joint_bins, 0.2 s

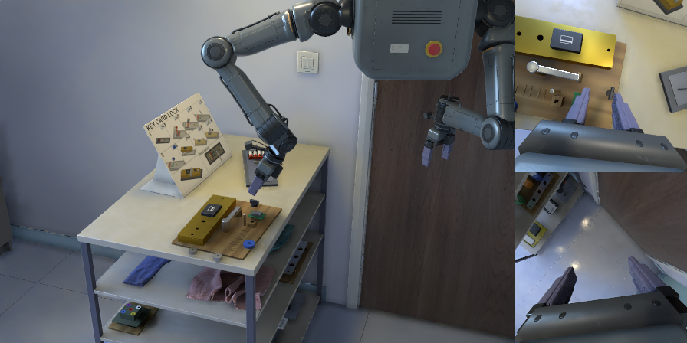R joints -34 6 -20 123 33 -82 127, 236 -175 107, 9 7 -99, 63 -78 1, 94. L joints -1 75 -114 119 61 -61 -55, -9 455 96, 12 44 -89, 96 -27 -1, 42. Torso joints 608. Base. Camera -1853 307 1040, 90 7 -43, 7 -100 -1

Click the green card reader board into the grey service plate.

128 128 128 128 128 128 128 255 115 113 120 112 156 138 114 113 128 128 128 128
